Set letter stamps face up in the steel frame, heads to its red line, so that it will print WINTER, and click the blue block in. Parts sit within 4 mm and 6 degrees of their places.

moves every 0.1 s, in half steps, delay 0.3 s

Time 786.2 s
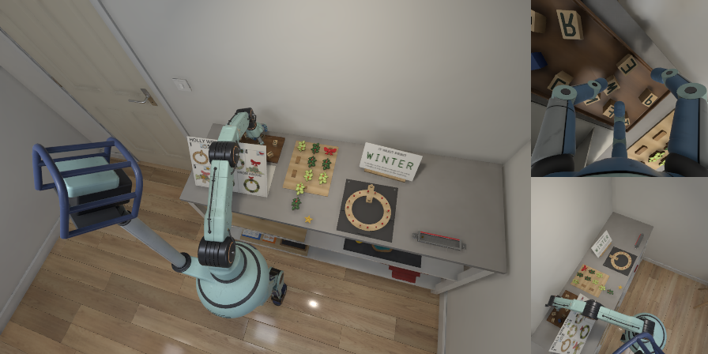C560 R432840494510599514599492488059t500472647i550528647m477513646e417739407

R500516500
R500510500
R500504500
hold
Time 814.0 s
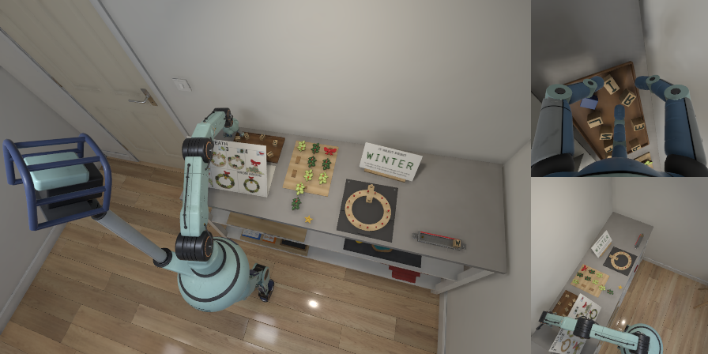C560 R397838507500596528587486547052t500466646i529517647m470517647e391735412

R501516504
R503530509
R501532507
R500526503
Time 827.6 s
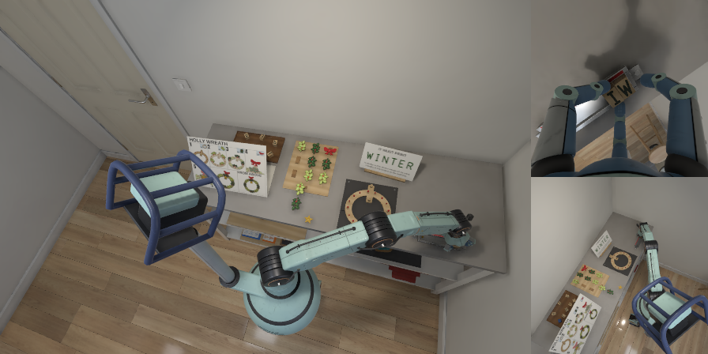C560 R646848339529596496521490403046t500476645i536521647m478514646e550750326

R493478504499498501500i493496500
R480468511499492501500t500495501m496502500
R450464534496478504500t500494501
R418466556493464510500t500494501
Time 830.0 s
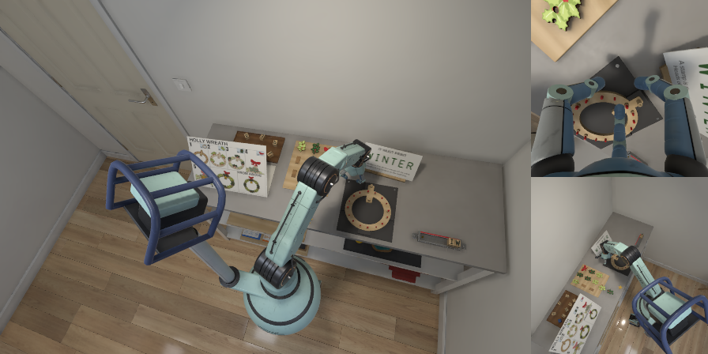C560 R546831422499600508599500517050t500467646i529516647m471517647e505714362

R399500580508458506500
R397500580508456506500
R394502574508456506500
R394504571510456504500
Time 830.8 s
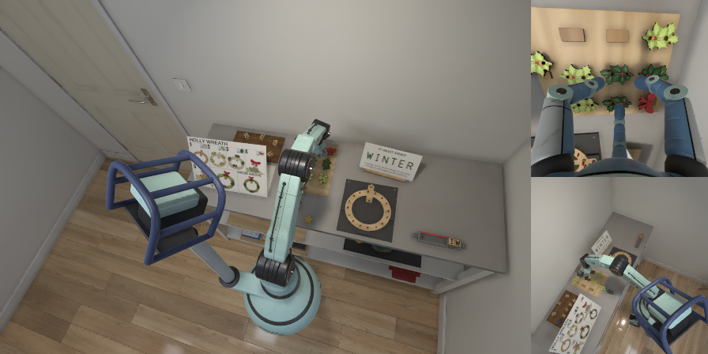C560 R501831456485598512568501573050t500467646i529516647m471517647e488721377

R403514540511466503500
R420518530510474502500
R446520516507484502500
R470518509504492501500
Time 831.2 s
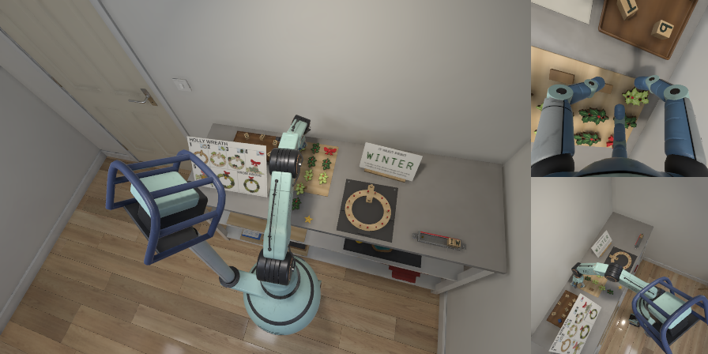C560 R476833468478596515541495591050t500467646i529516647m471517647e478727384

R489512503
hold
R500500500
hold
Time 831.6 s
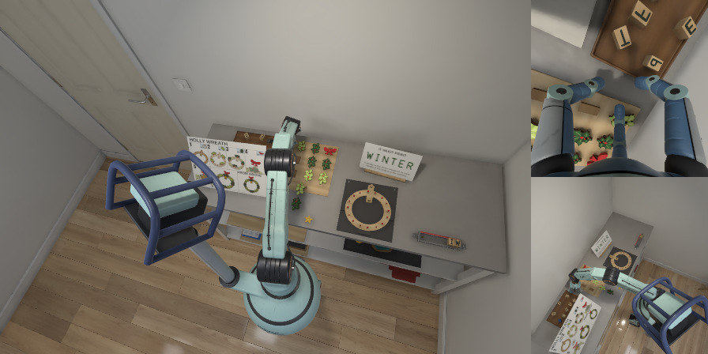C560 R466837472476596516531492595050t500467646i529516647m471517647e473731387

hold
B500503500
B500508500
B500514500
B501520500
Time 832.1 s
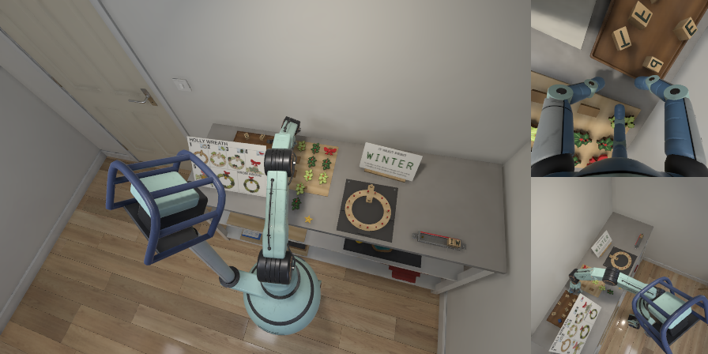C560 R466837472476596516531492595050t500467646i529516647m471517647e473731387

B501525500
B501529500
B501532500
B501534500
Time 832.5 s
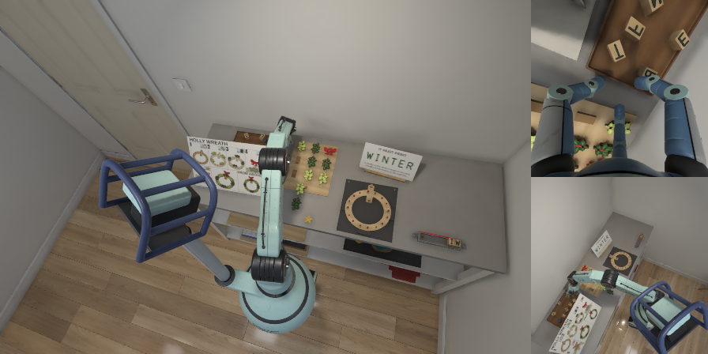C560 R459837474476596516531492595050t500467646i529516647m471517647e468731389

B501534501
R500500500 B501535501
B501535500
B501533500
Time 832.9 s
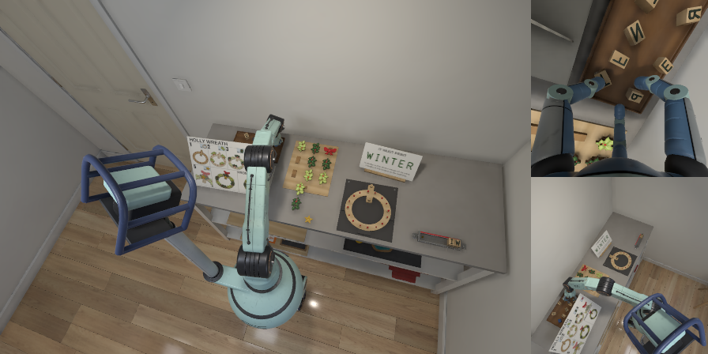C560 R445837478476596516531492595050t500467646i529516647m471517647e455731393

B501530500
B500526500
B500523500
B501518500
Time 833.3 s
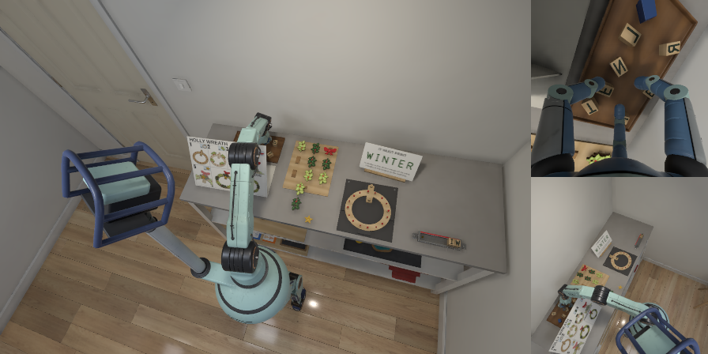C560 R431838483476596516531492595050t500467646i529516647m471517647e440731398

B501512500
B500506500
hold
hold
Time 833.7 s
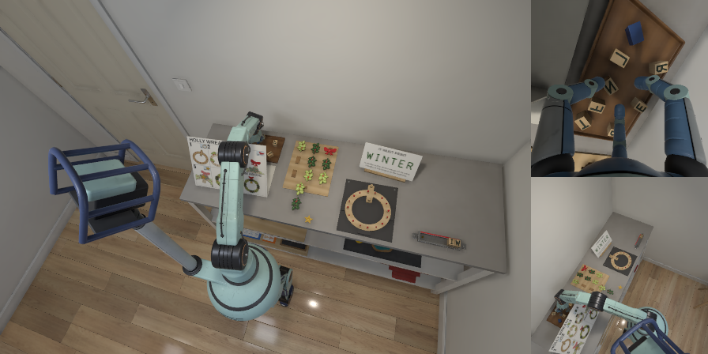C560 R422837486476596516531492595050t500467646i529516647m471517647e430731401

hold
hold
hold
hold
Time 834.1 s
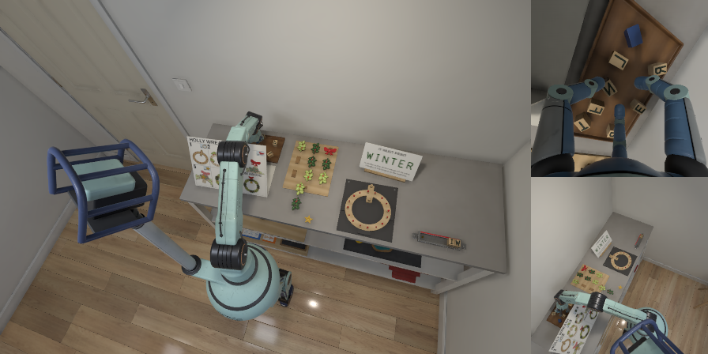C560 R421837486476596516531492595050t500467646i529516647m471517647e429731401

hold
R501516499
R503530497
R503532500
R501526501
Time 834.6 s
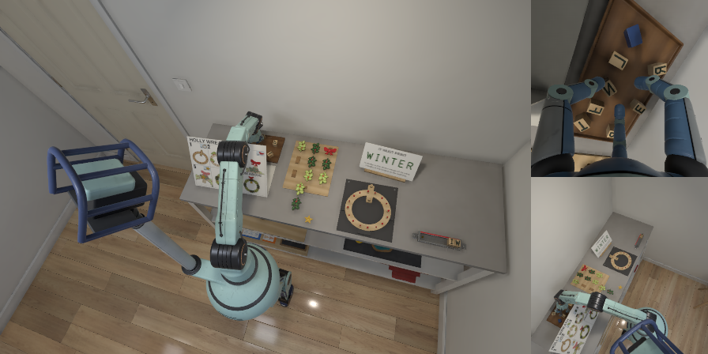C560 R421837486476596516531492595050t500467646i529516647m471517647e429731401

R500524500
R500522500
R500516500
R500510500
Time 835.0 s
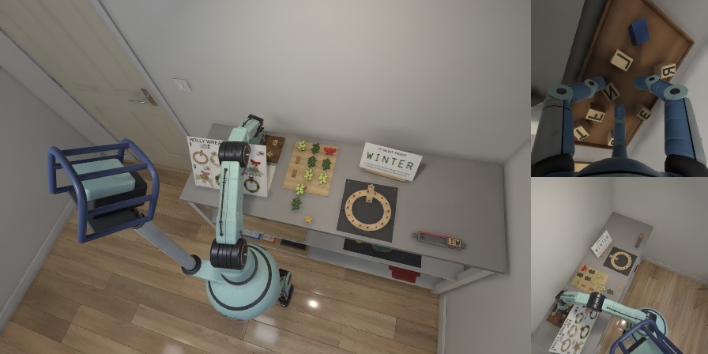C560 R422844485476596516531492595050t500467646i529516647m471517647e429734403

hold
hold
hold
Rt500510500i507504500m509495500
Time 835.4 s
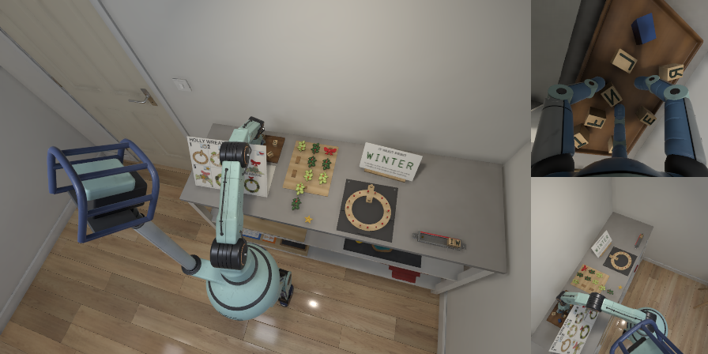C560 R422847485476596516531492595050t500467646i529516647m471517647e429737404

hold
hold
hold
Rt500503500m504496499
Rt500504500m506494498
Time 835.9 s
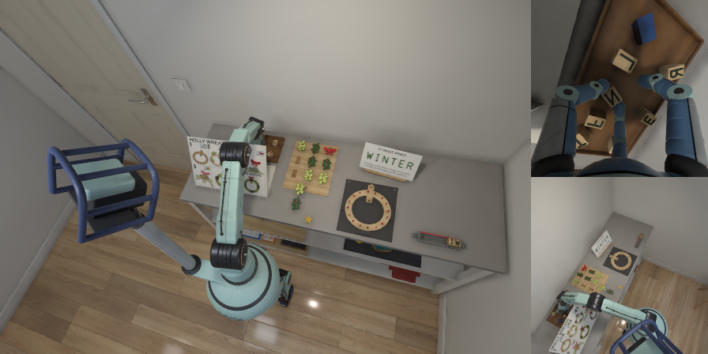C560 R422847485476596516531492595044t500475647i534519647m478513647e429737404

Rt500505499m507492496
Rt500506498m508491495
Rt500507497m508490495
Rt500508496m507489495
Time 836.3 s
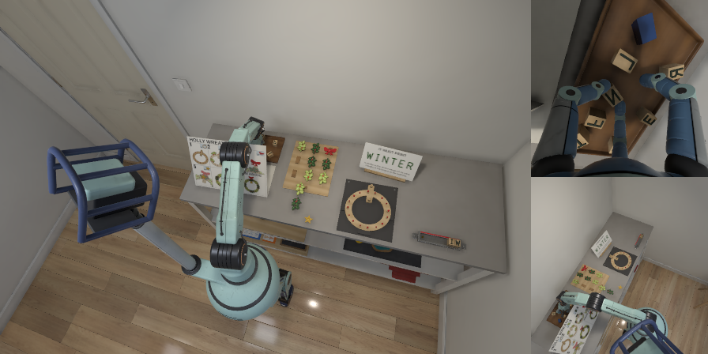C560 R422847485476596516531492595044t500476648i535520647m479513647e429737404

hold
hold
R500474500
R509450497499504499500
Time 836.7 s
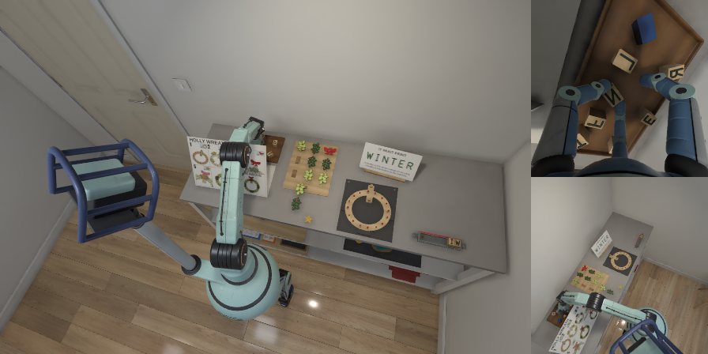C560 R422847485476596516531492595043t500476647i536520647m480512647e429737404

R547446491496520499500
R588458482490536498500
R615466473487548498500
R618478464489552497500
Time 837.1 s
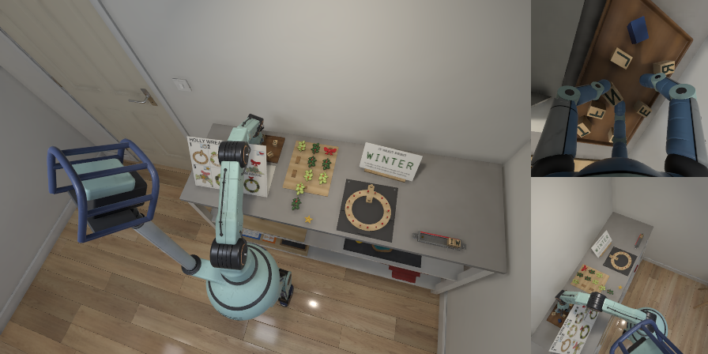C560 R423840485477596517534492594043t500476647i536520647m480512646e429733402

R617482457492552497500
R616484450492552497500
R614486443493552496500
R610490439493552496500
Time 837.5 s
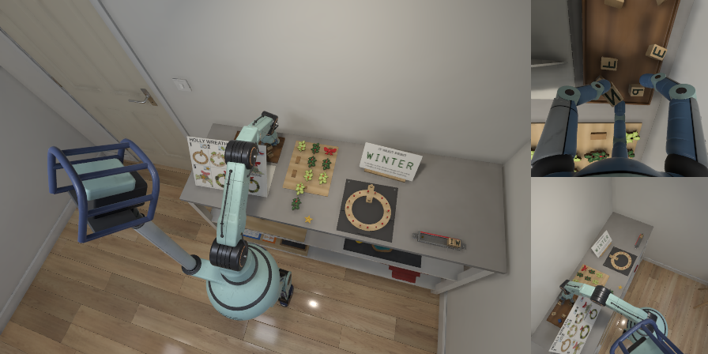C560 R448834479484597516565498576043t500476647i536520647m480512646e438727397

R609490434493550496500
R607490430496550496500
R605490424499550496500
R599492421499550496500
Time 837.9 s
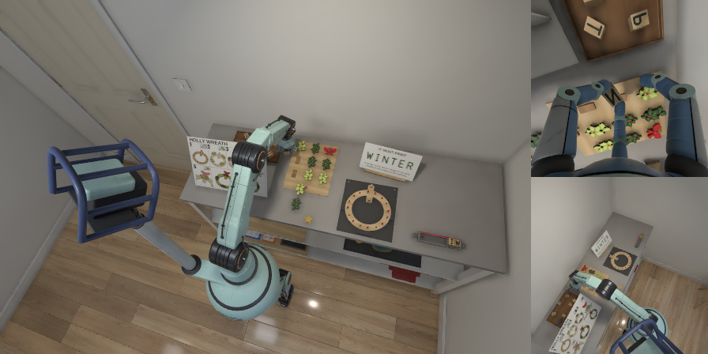C560 R473831466493598516589500545043t500476647i536520647m480512646e447721390

R601494417499550496500
R598494417499548496500
R595494414499546496500
R597494410501546496500
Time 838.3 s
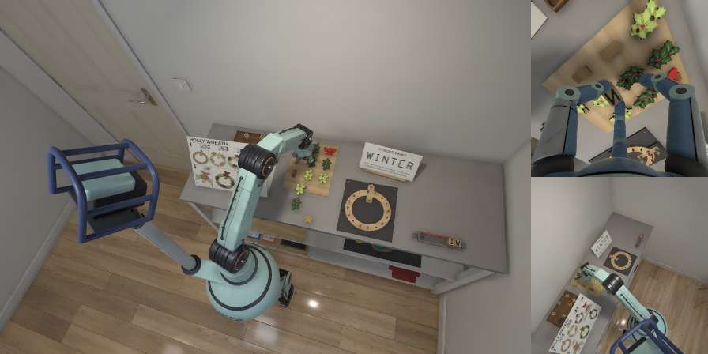C560 R496829449501599516600497508043t500476647i536520647m480512646e455716381

R595494409504544496500
R592496409504542496500
R592496409503544494500
R590498408504542496500
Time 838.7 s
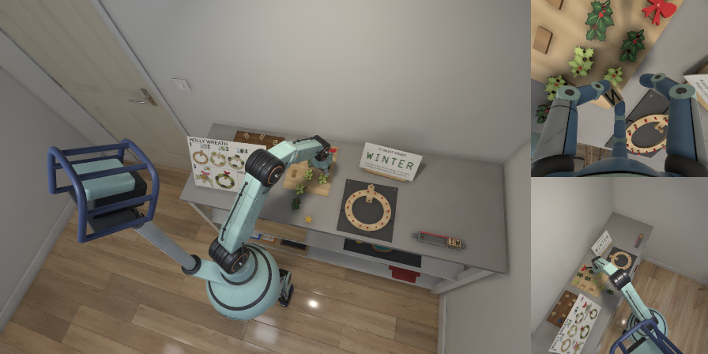C560 R518828430509598515596495473043t500476647i536520647m480512646e463712372

R592498406504540496500
R590498406504540496500
R590498406507540496500
R591500404507538496500
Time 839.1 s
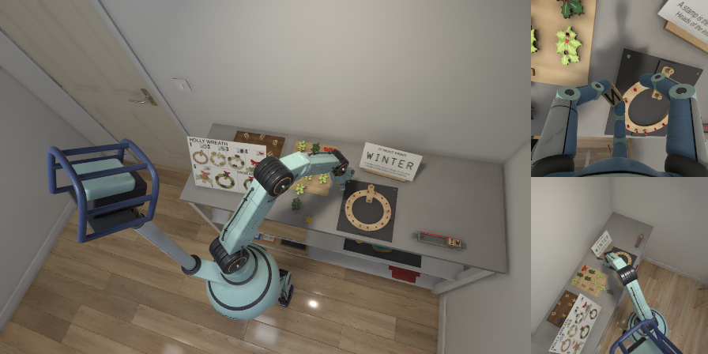C560 R538827410516598515582495443043t500476647i536520647m480512646e470711363

R591502404507536496500
R592502403509538495500
R591502404509536495500
R592502403507534496500
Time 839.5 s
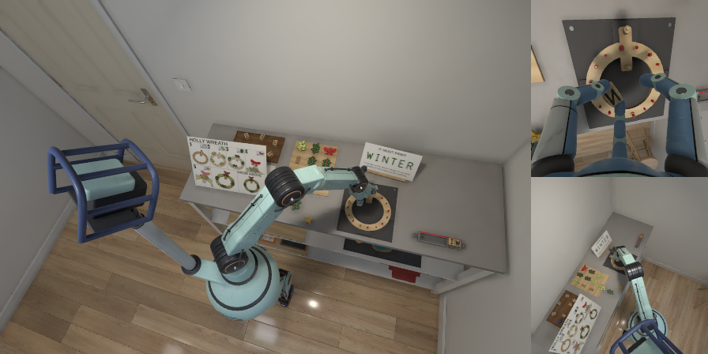C560 R559827389523596514562497422043t500476647i536520647m480512646e479713353

R592506406507532496500
R591508407510530496500
R579512418507524496500
R565514435504518496500
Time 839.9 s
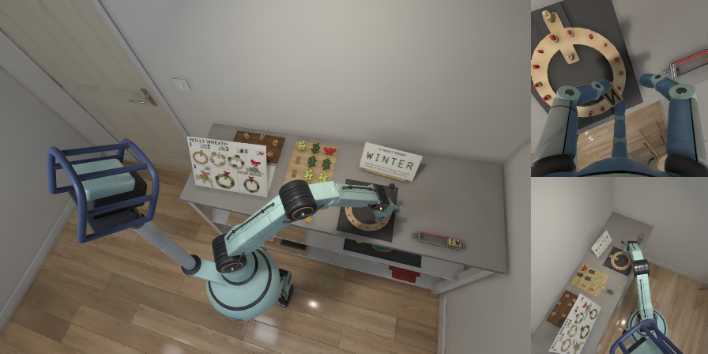C560 R579828368529595513539501408043t500476647i536520647m480512646e488718344

R545514457503510497500
R526514475501504499500
R512510489
hold
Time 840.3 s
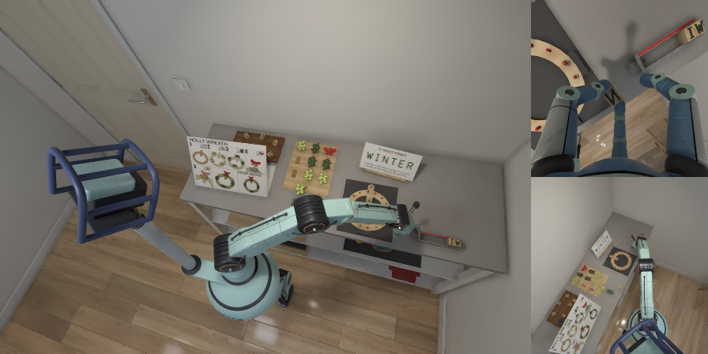C560 R595830352532594513523505403043t500476647i536520647m480512646e498728335

hold
hold
B500496500
B500490500
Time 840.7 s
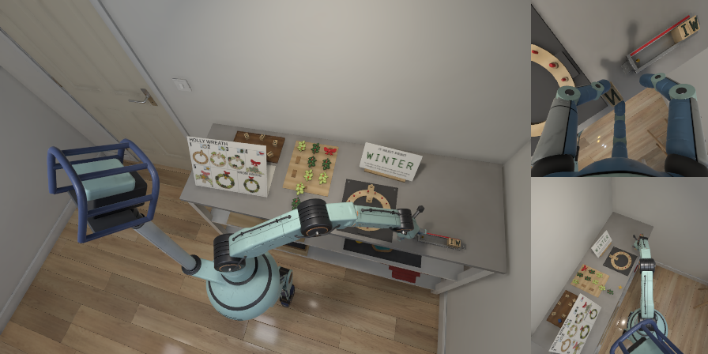C560 R598832350533593513523506403043t500476647i536520647m480512646e500732333

B499483500
B499477500
B499472500
B499468499
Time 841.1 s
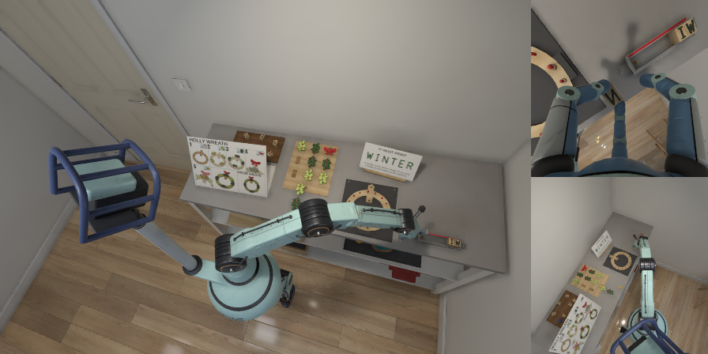C560 R600832349533593513523506403043t500476647i536520647m480512646e502732333

B499467499
B500467500
B500468500
B499472500
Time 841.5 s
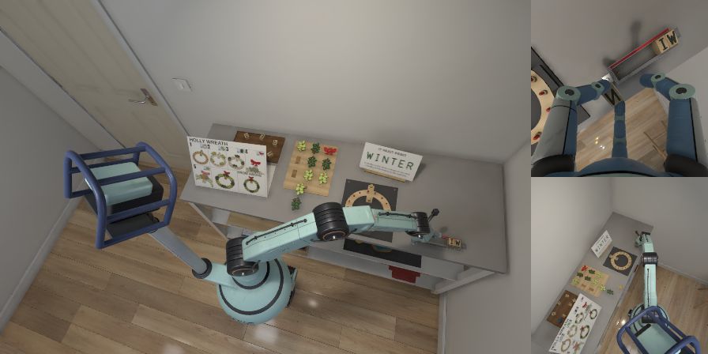C560 R612832345533593513523506403043t500476647i536520647m480512646e513732329

B499476500
B499482500
B500489499
hold
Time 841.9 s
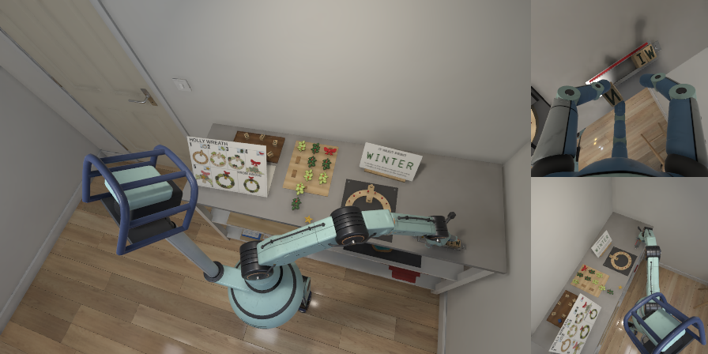C560 R625832341533593513523506403043t500476647i536520647m480512646e526732325

hold
hold
hold
hold
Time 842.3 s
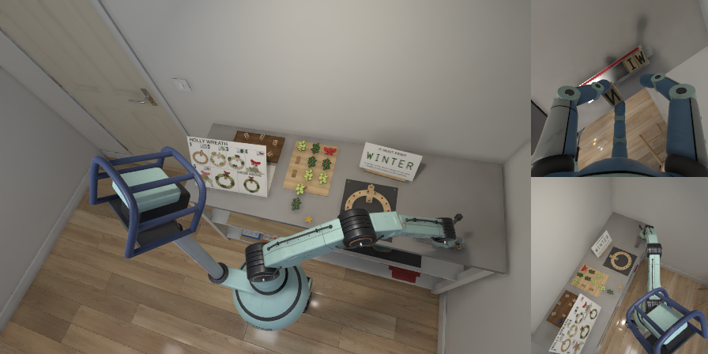C560 R629832339533593513522506403043t500476647i536520647m480512646e531732323

hold
hold
R516500502
R531504503500502500500
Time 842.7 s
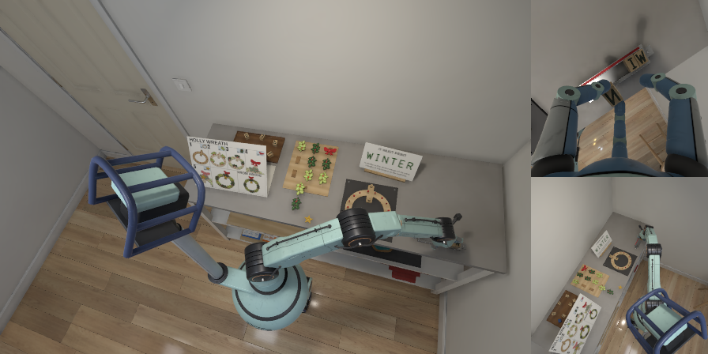C560 R629832339533593513522506403043t500476647i536520647m480512646e531732323

R535508502501502499500
R534510504501502499500
R530516502503504500500
R525522503
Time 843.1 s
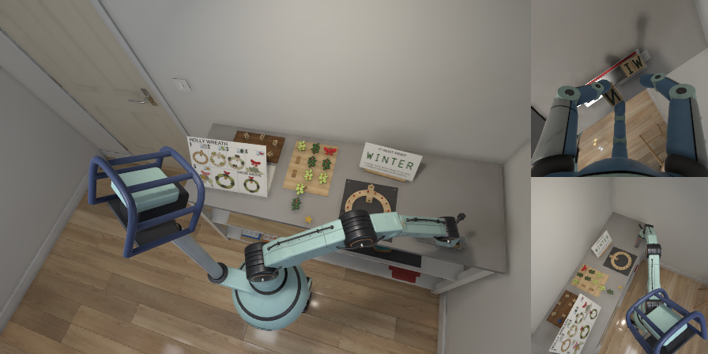C560 R633833340533593513522506403043t500476647i536520647m480512646e533735323

R518528502501502499500
R511532500
R506536500
R503534500
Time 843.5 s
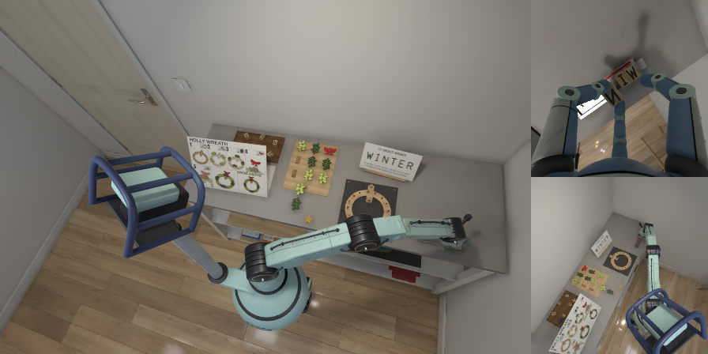C560 R639837340533593513520507402043t500476647i536520647m480512646e537745323

R500526500
R500518500
R500510500
R500504500
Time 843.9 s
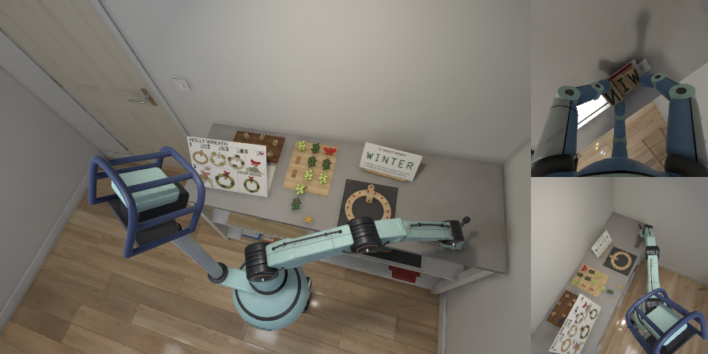C560 R640844340534593514519507402043t500476647i536520647m480512646e539751323

R499500496
R497500494
R500502500491500503500
R503506506483500505500
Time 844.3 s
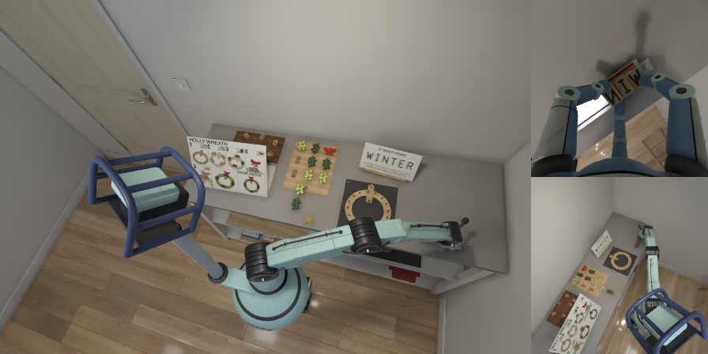C560 R640846340534593514519507402043t500476647i536520647m480512646e539752323

R504508507480500505500
R504508507482500504500
R506506503489502503500
R506504500
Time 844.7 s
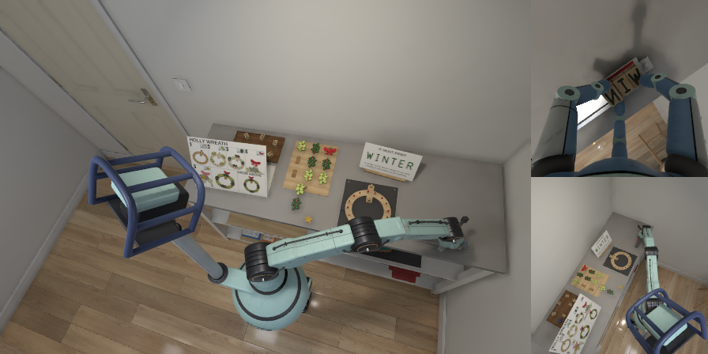C560 R640847340532595506519500402043t500476647i536520647m480512646e539755324

R504504499
R503502500
hold
hold
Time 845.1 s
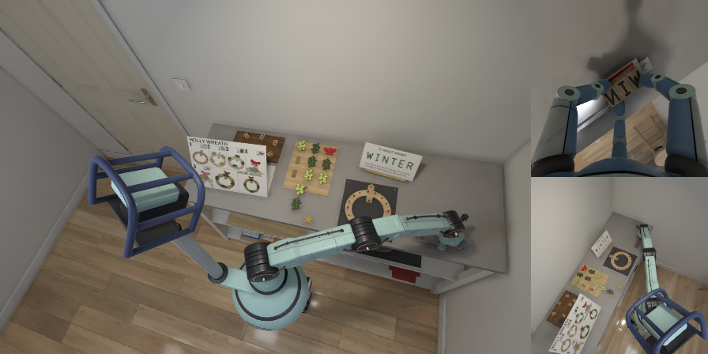C560 R641848341530595499519493402043t500476647i536520647m480512646e540761327

R503502500t500501500m500499500
R503500500t500499500m501500500
Rt500498500i502501500m498501500
R504498499t500496500i504502500m497501500
R503494500i502501500m497501500
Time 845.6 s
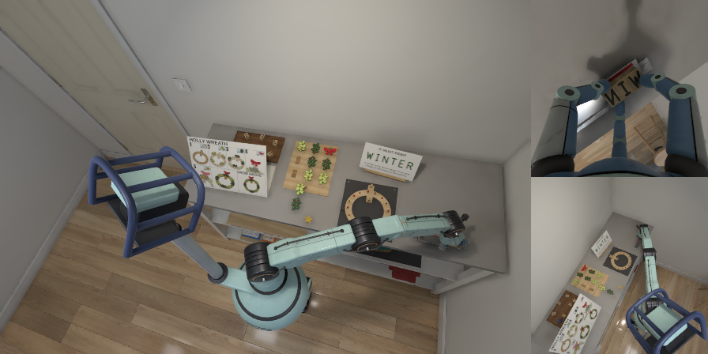C560 R641848341530595499519493402043t500476647i536520647m480512646e540762327

R500490500500498500500i499499500
R494480503500496500500t500495500i495497500m494503500
R490466507497490500500i493496500
R473460523490470501500i493496500
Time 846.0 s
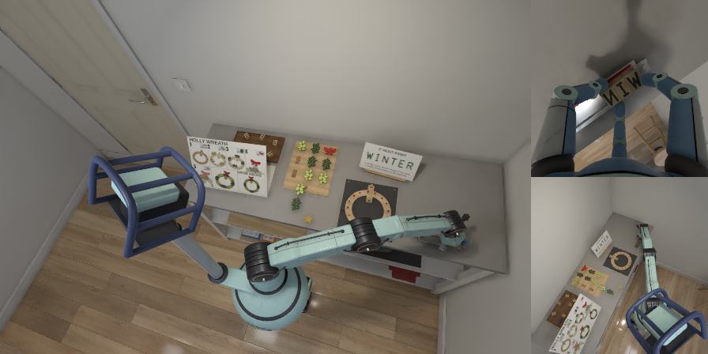C560 R642847340530595499519493402050t500472647i538522647m477514647e540763327

R453462540482450501500
R434466558474434502500
R421472571473424504500
R414478577473418507500i499500500
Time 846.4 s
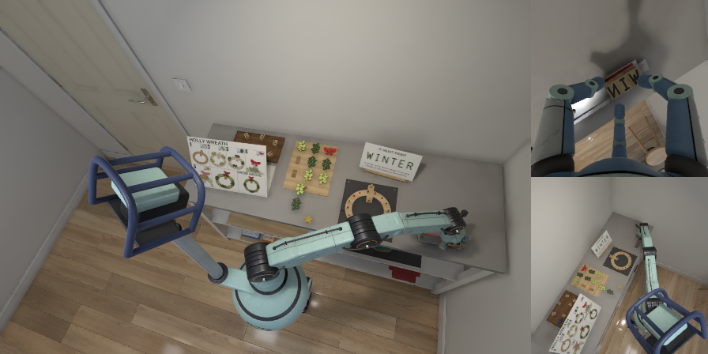C560 R639841343530595500530490405052t500467647i532518647m472516647e538754328

R409482582470416506500
R409486584473420507500
R408488586473420507500
R405490586473420507500
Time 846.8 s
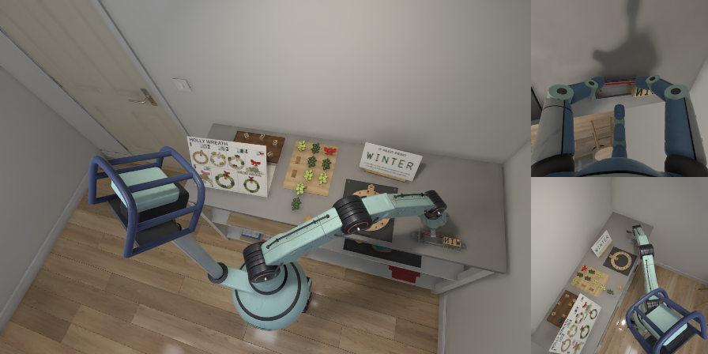C560 R622835357529596498576476440051t500467647i529517647m471517647e529734337

R405492586474420508500
R406492584476422509500
R405494586476422509500
R403496587476422509500
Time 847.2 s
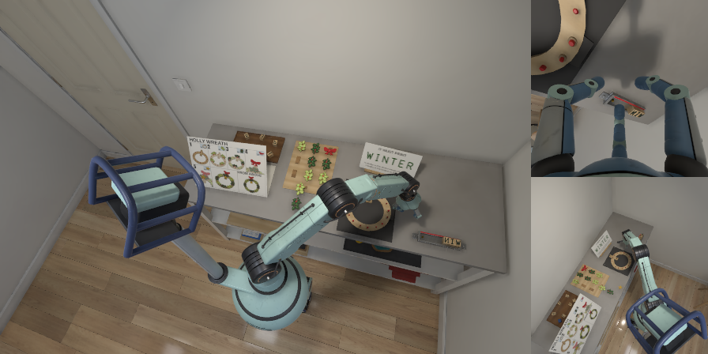C560 R602832376528596495596472501051t500467647i529517647m471517647e518723347

R403496587476422509500
R405496586477422508500
R404498584479422509500
R402500583477424511500
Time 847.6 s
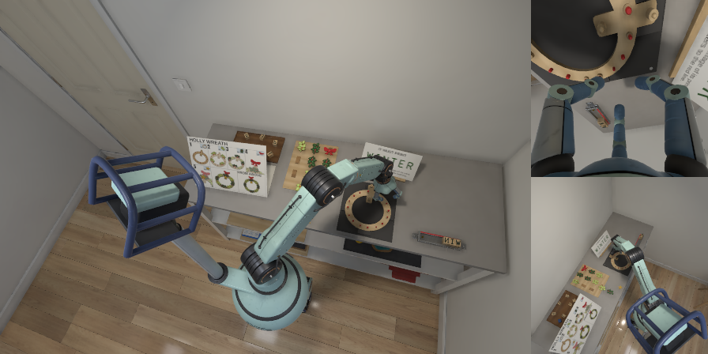C560 R581830395525597493579484560051t500467647i529517647m471517647e507718356

R401498584477422511500
R401500581480422511500
R401502579480422511500
R401502579479422512500
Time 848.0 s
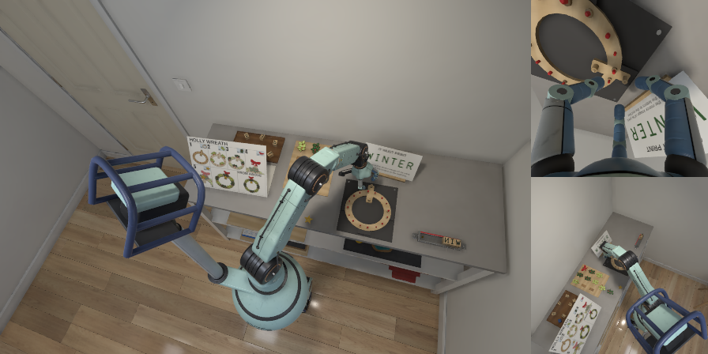C560 R559829413523597491531501595051t500467647i529517647m471517647e496717366

R399502577479422512500
R397502577481420512500
R397502574481420512500
R394502571480418514500
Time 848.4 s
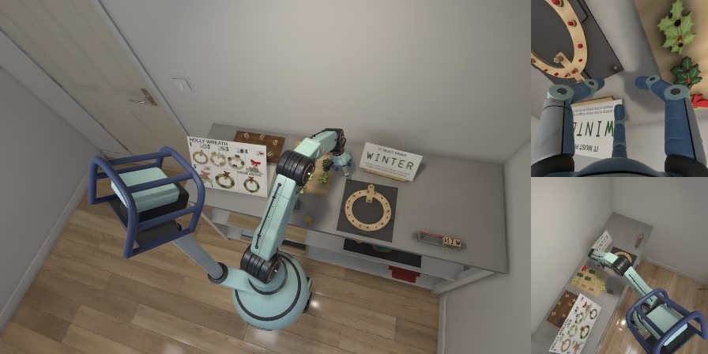C560 R537830430521597489472517594051t500467647i529517647m471517647e486719375

R395504567481418515500
R394506566481418515500
R393508561481416515500
R390508556481416518500
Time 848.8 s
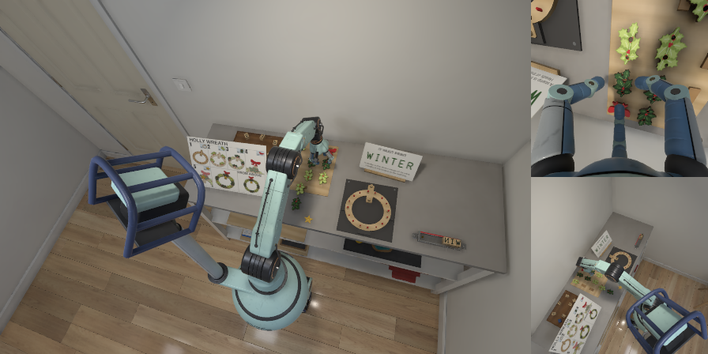C560 R514830447520597486421524557051t500467647i529517647m471517647e476725384

R389508552481414518500
R386510546484412518500
R387514539484414518500
R389516532484416518500
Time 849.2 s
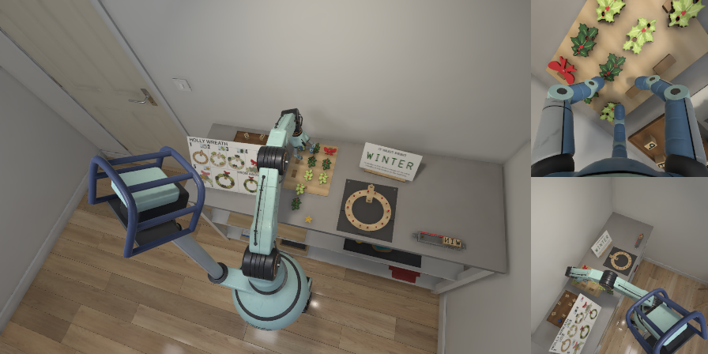C560 R490831460517597484402517495051t500467647i529517647m471517647e465733392

R393518522484422518500
R409518512487438515500
R425520506493452513500
R452520502497472508500
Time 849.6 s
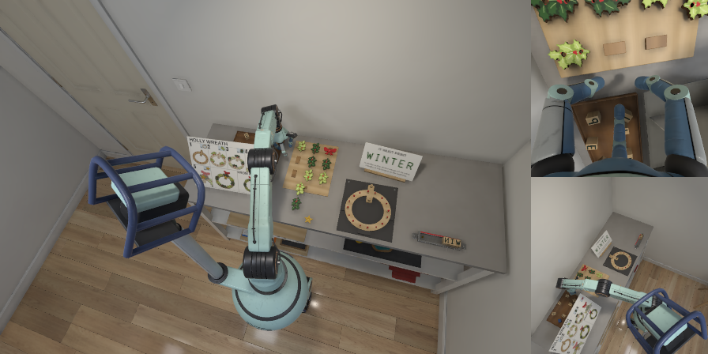C560 R465834468515597482424500435051t500467647i529517647m471517647e453744397

R472520499499486504500
R489512500
hold
hold
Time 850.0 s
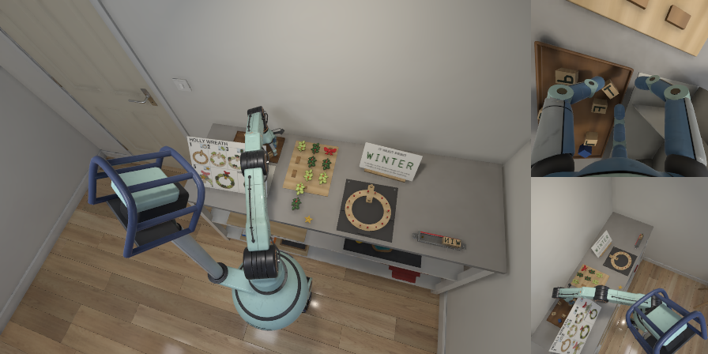C560 R449838470514597480454489412051t500467647i529517647m471517647e445750399

R500500500
hold
hold
hold
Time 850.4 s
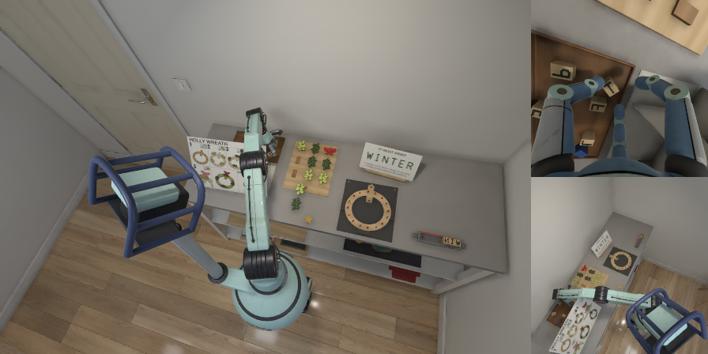C560 R447840470513597480456488411051t500467647i529517647m471517647e445750400

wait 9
R500520500
R499536501499502499500
R499536501
R500526500
R499516499
R500510500
